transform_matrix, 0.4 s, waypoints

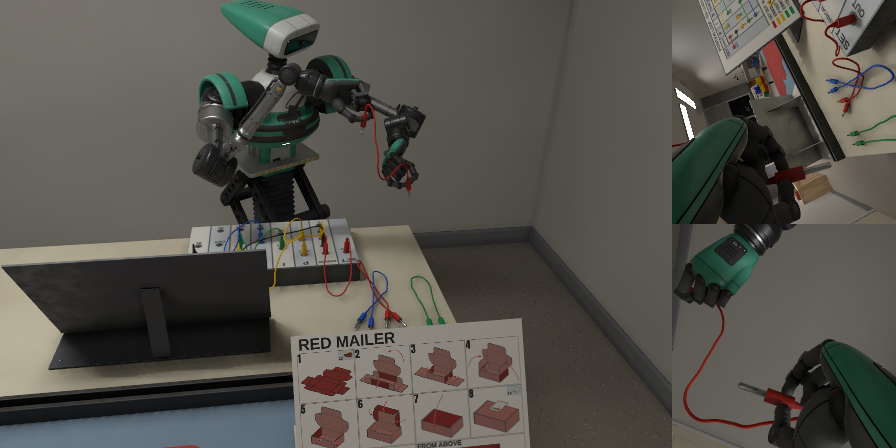R 591 -90 462, 90 5 -44, -5 100 1, 2, tips 17 34 106, 19 57 107, 7 45 62, -10 43 56, -22 42 51. L 607 57 254, 90 2 -44, 1 100 8, 2, tips 18 -34 106, 20 -56 108, 6 -44 63, -10 -41 57, -22 -41 51. Base. Camera 1641 -987 924, -70 53 -48, 61 80 0
right matrix: -0.439 -0.052 0.897 0.591 -0.011 0.999 0.053 -0.090 -0.898 0.013 -0.439 0.462; gripper: 0.002; thumb: 0.017 0.034 0.106; index: 0.019 0.057 0.107; middle: 0.007 0.045 0.062; ring: -0.010 0.043 0.056; little: -0.022 0.042 0.051
left matrix: -0.444 0.012 0.896 0.607 0.077 0.997 0.025 0.057 -0.893 0.080 -0.444 0.254; gripper: 0.002; thumb: 0.018 -0.034 0.106; index: 0.020 -0.056 0.108; middle: 0.006 -0.044 0.063; ring: -0.010 -0.041 0.057; little: -0.022 -0.041 0.051
base: 0.000 0.000 0.000

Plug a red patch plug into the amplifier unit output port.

right matrix: -0.444 -0.077 0.893 0.593 -0.021 0.997 0.075 -0.101 -0.896 0.014 -0.444 0.368; gripper: 0.000; thumb: 0.018 0.038 0.104; index: 0.020 0.052 0.104; ring: -0.010 0.044 0.056
left matrix: -0.440 0.027 0.897 0.603 0.062 0.998 0.000 0.086 -0.896 0.055 -0.441 0.255; gripper: 0.000; thumb: 0.019 -0.043 0.102; index: 0.020 -0.045 0.102; middle: 0.006 -0.045 0.062; ring: -0.011 -0.042 0.056; little: -0.021 -0.041 0.051
